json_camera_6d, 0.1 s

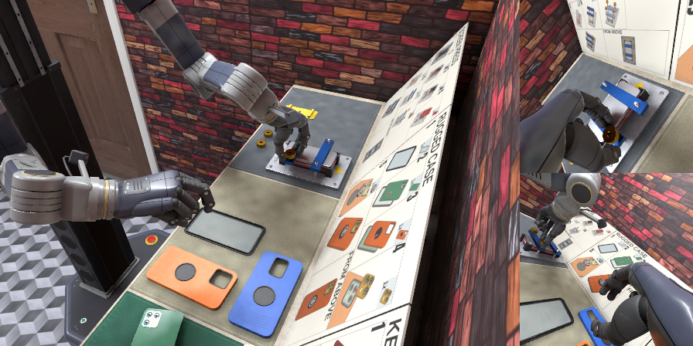R -116 67 679, 53 53 66, 80 -58 -18, 37, tips 15 20 125, 24 73 125, 6 73 125, -10 40 66, -21 39 59. L 71 -51 916, 3 75 66, -74 46 -49, 34, tips 15 -22 125, 24 -71 126, 7 -71 125, -10 -40 66, -22 -39 60. Base. Camera 635, -3 -75 -66
{"right": {"position": [-0.116, 0.067, 0.679], "rotation": [-0.286, -0.623, 0.728, 0.797, -0.576, -0.181], "gripper": 0.037, "thumb": [0.015, 0.020, 0.125], "index": [0.024, 0.073, 0.125], "middle": [0.006, 0.073, 0.125], "ring": [-0.010, 0.040, 0.066], "little": [-0.021, 0.039, 0.059]}, "left": {"position": [0.071, -0.051, 0.916], "rotation": [0.670, 0.471, -0.574, -0.742, 0.458, -0.490], "gripper": 0.034, "thumb": [0.015, -0.022, 0.125], "index": [0.024, -0.071, 0.126], "middle": [0.007, -0.071, 0.125], "ring": [-0.010, -0.040, 0.066], "little": [-0.022, -0.039, 0.060]}, "base": [0.000, 0.000, 0.000]}

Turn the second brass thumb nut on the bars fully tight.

{"right": {"position": [-0.116, 0.067, 0.679], "rotation": [-0.286, -0.624, 0.728, 0.797, -0.576, -0.181], "gripper": 0.037, "thumb": [0.015, 0.020, 0.125], "index": [0.024, 0.073, 0.125], "middle": [0.006, 0.073, 0.125], "ring": [-0.010, 0.041, 0.066], "little": [-0.021, 0.039, 0.059]}, "left": {"position": [0.072, -0.051, 0.916], "rotation": [0.668, 0.472, -0.576, -0.744, 0.456, -0.489], "gripper": 0.033, "thumb": [0.015, -0.025, 0.125], "index": [0.024, -0.068, 0.126], "middle": [0.007, -0.067, 0.125], "ring": [-0.010, -0.040, 0.066], "little": [-0.022, -0.039, 0.060]}, "base": [0.000, 0.000, 0.000]}
